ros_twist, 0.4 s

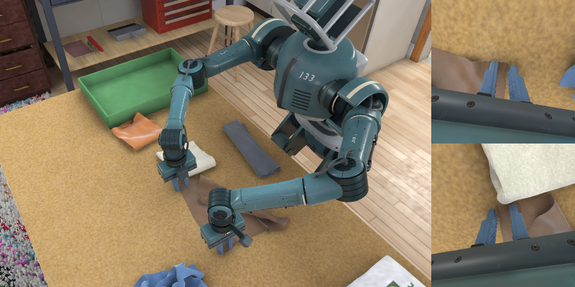R 531 6 14, -8 -1 -100, -100 1 8, 22. L 529 270 14, -8 0 -100, 100 0 -8, 19. Base. Camera 871 787 999, -37 -62 -69, -86 51 1

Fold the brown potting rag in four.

right_twist: {linear: {x: -0.008, y: 0.000, z: 0.000}, angular: {x: 0.01, y: 0.03, z: 0.00}}
right_gripper: {position: 0.016}
left_twist: {linear: {x: -0.004, y: 0.000, z: 0.000}, angular: {x: 0.00, y: 0.04, z: 0.00}}
left_gripper: {position: 0.013}
cmd_vel: {linear: {x: 0.000, y: 0.000}, angular: {z: 0.000}}
